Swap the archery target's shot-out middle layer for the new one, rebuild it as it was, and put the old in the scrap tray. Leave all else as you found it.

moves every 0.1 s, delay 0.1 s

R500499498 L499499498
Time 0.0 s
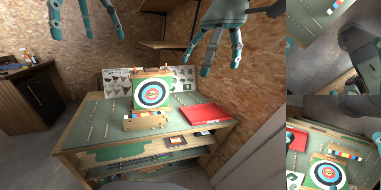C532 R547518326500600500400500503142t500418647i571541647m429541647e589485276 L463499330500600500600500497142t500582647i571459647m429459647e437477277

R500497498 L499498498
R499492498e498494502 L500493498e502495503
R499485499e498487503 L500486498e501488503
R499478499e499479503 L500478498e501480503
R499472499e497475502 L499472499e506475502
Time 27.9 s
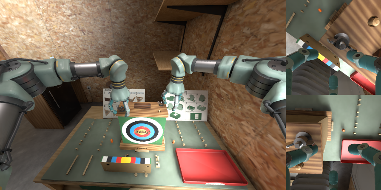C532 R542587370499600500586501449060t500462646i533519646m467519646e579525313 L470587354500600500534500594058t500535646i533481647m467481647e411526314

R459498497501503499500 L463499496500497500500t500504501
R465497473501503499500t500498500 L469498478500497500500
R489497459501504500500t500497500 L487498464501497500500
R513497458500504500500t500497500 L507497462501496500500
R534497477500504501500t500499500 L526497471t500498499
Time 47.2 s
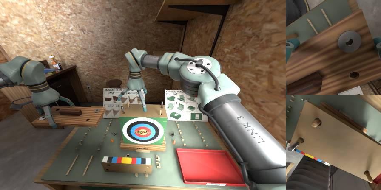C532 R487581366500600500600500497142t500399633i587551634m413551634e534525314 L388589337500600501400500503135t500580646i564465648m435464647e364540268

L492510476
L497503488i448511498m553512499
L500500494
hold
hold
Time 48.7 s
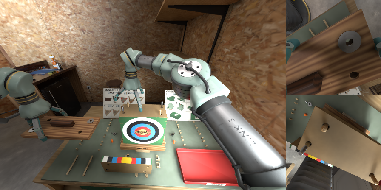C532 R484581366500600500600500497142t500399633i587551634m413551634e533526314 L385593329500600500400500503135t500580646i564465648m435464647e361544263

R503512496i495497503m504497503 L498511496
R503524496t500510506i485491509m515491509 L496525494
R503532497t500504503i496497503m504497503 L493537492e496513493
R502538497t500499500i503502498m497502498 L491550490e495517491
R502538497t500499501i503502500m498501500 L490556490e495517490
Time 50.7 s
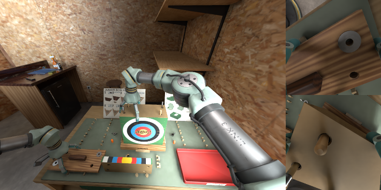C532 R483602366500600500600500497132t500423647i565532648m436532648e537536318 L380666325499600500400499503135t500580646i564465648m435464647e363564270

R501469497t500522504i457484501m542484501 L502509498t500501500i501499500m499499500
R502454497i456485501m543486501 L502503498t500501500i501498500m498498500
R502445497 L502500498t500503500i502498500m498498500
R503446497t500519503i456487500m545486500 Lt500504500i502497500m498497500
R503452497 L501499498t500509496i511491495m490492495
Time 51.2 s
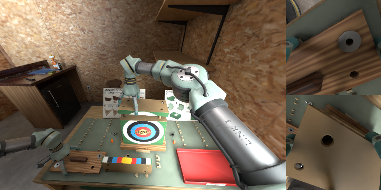C532 R482584366499600500600501497129t500426647i565532648m436531648e533528314 L380670325499600500400499503142t500584645i568463648m430462647e364566272

R504466497 Li514490492m488490492
R507479497t500517503i456488500m544487500 Lm492494495
R517492496 Li504497497
R530497496t500515503i455488500m545488500 L501497499
R546499495 L500493498m501500500
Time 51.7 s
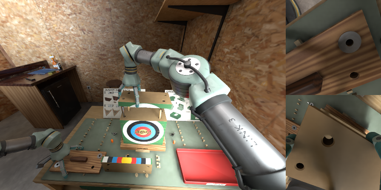C532 R485576366499600500600500497129t500427648i565532648m436532648e531523312 L380670325500600500400500503142t500592641i580454641m420454641e364566272

R558499494 L500487498t500500499m500500499
R567499494 L500477499500504500500t500509493i507496494m492495493
R569499493t500513503i454489500m546489500 L500467500500510500500i508495493
R570499494 L501455501500519500500i507496494
R569499494 L503447501500527500500
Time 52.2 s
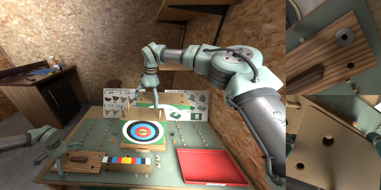C532 R511576365499600500600501497129t500427648i565533648m436533648e558518313 L379662325499600500400499510142t500599635i585451636m415450636e362564269

R570499495t500512502i454489500 L506442502500535500500t500501499
R570499495t500511502i454490500m547489500 L508439502500539500500
R571500496i453490500 L509438502500542500500e499480494
R570500496t500510502m547490500 L509438502499542500500e500478497
R568503498i453490500 L509438502499543500500
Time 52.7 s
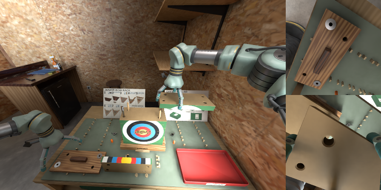C532 R544577364499600500600501497130t500427648i565534648m435533648e587517307 L382634327500600501424499565142t500601634i587449634m413449635e359555262

R566508500t500509502m548490500 L509439503499542500500
R562517505 L509439503500543500500
R559524510t500508502i452491500m548491500 L510439503500542500500
R555533514 L514442505499540500500
R551539515 L520447509499537500500
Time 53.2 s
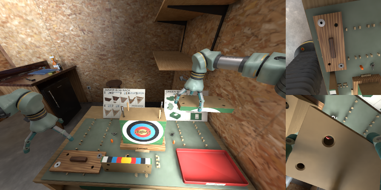C532 R568583367499600500600501497130t500427648i565534648m435533648e599521303 L385610328500600501472499596142t500601634i587449634m413449634e359548261

R545546514t500507502i452491500m549491500 L531455515499532500500
R539551512m549491499 L540463521500527500500
R531556510t500506501i451492499 L549471526500522500500e527469542
R525560508 L555476529500519500500
R519562506t500505501m550492499 L558478530500517500500
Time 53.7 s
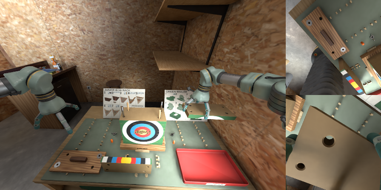C532 R587609374499600499600501497130t500427648i565534648m435534648e604539305 L402592338500600500519500598142t500601634i587449634m413449634e368534276

R515564503 L559479531500516500500
R509565501t500504501i451493499 L558479531501516500500
R505565499 L558481529501517500500
R501563499 L559482526501518500500
R500558498 L561486522500520499500
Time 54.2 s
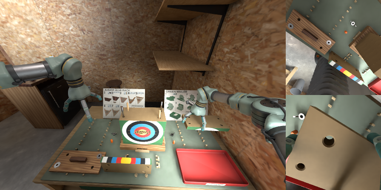C532 R591638375499600499600501497130t500427648i565534648m436534648e603557308 L428584352500600500544500590142t500601634i587449634m413449634e386525295

R499547498i451492499 L564490516500522499500
R499534498 L566494511500524499500
R499518498 L567497507501526500500
L568498505501527500500
Ri450492499 L568499505501527500500
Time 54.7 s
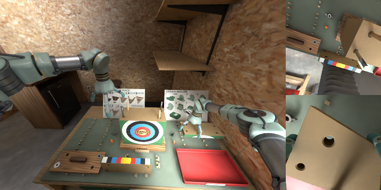C532 R591653375499600500600501497130t500427648i565534648m436534648e600567309 L454581358500600500571500571142t500601634i587449634m413449634e403521306

L568499505500527499500
R500497498m551492499 L568499505500527499500
R500497498500500499500t499503501 L568499505500527499500
L568498505501527500500
L567498504501527500500
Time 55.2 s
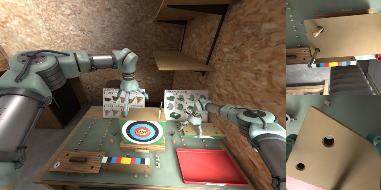C532 R591654375499600500600501497130t500427648i565534648m436534648e600567309 L485582362500600499593500536142t500601634i587449634m413449634e427521316

Rt499504501 L563499504500525500500
Rt499504501 L557499503500523499500
R498497498 L545499502500518499500
Rt499503501 L533499501501514499500
Rt499503501 L517499500
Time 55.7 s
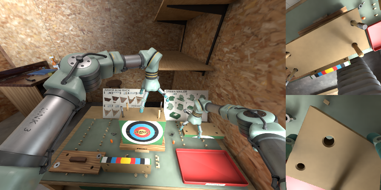C532 R591654375499600500600501497130t500427648i565534648m436534648e599567309 L512581364500600499600500500142t500601634i587449634m413449634e457523318

Rt499503501
Rt499503501
Rt499503501
Rt499503501 L498499498500500500500
R499497498500500499500t499503501
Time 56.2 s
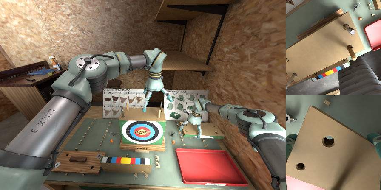C532 R591653375500600500600500497130t500426648i565534648m436534648e600567309 L514582365500600500600500497142t500601634i587449634m413449634e460524318

Rt499503501
R499498498t499503500 Lt500499501
R498503498t499503500 L498504497t500493504i492505505m508505505
R498509498499499498500t499503500 L498511498t500498502i498501502m502501502
R497518497498498498500t499503501 L498524498t500490505i488507507m512507507
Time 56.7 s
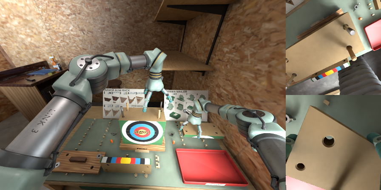C532 R591655375500600499600500497130t500427648i565534648m436534648e598568310 L514583365500600500600500497142t500597637i583452637m417452637e460525318

R497524498498498498500t499502501i461489502m540489502 L498535499t500502499i502499499m498499499
R498525497498498499500t500501501i488497503m512497503 L498544499
R498520498499499499500t500499500i501501500m499501500 L498547499t500500501i501500501m499500501
R499512498t500499500i501502500m498502500 L499544498t500489507i491505507m509505507
R499506497t500497500i502502501m498502501 L499537497t500488508i489506508m511506508
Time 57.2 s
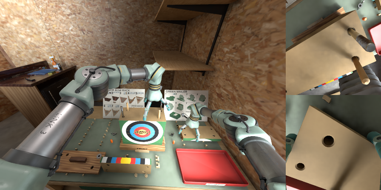C532 R590665375501600497600499499135t500425648i567535647m433534648e592576312 L514601365500600500600500497142t500593639i581453640m419453640e458535321

Rt500496500i502503500m498503500 L499526497t500489507i489506507m511507507
Rt500487495i510509494m490509494 L498517498t500492504i490506504m511506504
Rt500487494i512511492m487512491 L498509499t500495502i490506502m510506502
Ri511510492m489510492 L498504499t500506497i490506501m510506501
Ri504503497m497503497 Lt500503498i499500500m502501500
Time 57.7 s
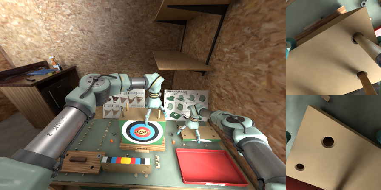C532 R591666375502600497600498499142t500412643i578544642m422544642e591577312 L514609365500600500600500497142t500583646i567462646m433462646e457540323

R497497498i499500500 L498500498t500490503i487507504m514507504
R497493498m502499501 Lt500477507i470516505m530516505
R496487497t500498499i500501500m499500500 Lt500469507i457524502m543523502
R495476497t500490492i508505493m492505493 L499500498t500472506
R493467496m492505493 L499501498i457519501m543519501
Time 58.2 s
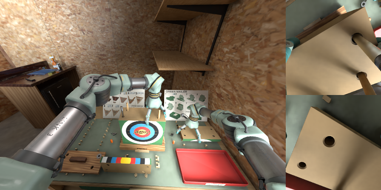C532 R589663375501600497600499499142t500406640i581547640m419547640e593574312 L514609365500600500600500497133t500578647i565468648m435467648e457540323

R492457497 L499501498i456516500m544518500
R491452496 L500500498t500477504m544517500
R491448496 L501497498
R491447495i501500500 L502493498t500479504i455516500m545517500
R492447495 L502481498i456515501m544516500
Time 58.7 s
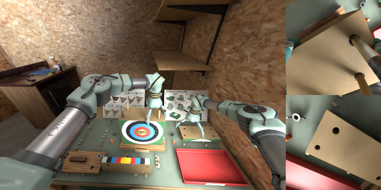C532 R587643374502600497600498499142t500399634i587551634m413550634e599559310 L515609365500600500600500497131t500576647i565467648m436467648e459540323

R491447494 L501468498
R492447494 L500453498i455514501m544514501
R491446494 L499444497
R491447495 L499440497
R491447496 L498443497t500483503i454515500m546515500
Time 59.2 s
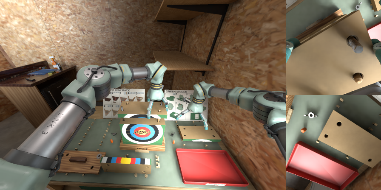C532 R584623373502600497600498499142t500399634i588551634m413550634e602547308 L516593365500600500600500497131t500574648i565465648m435465648e460532320

R490447496 L498452498
R488447495 L497463498
R483448493 L495477498t500485503i454514500m546514500
R476449491500501500500 L489488498
R467451488501501501500 L477495499
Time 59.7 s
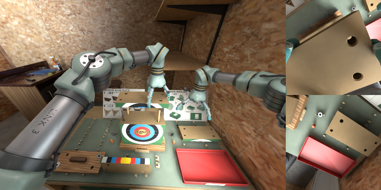C532 R579600371502600497600498499142t500399634i588551634m413550634e600534306 L516576365500600500600500497131t500574648i565465648m435465648e463522316

R458454487502502501500 L463498499t500486503i453514500m547513500
R450461487 L448499499
R443470490502501500500e473480506 L438499499t500488503i453513500
R438481493 L433499500
R434489495 L431499501500500501500i452513500m548512500
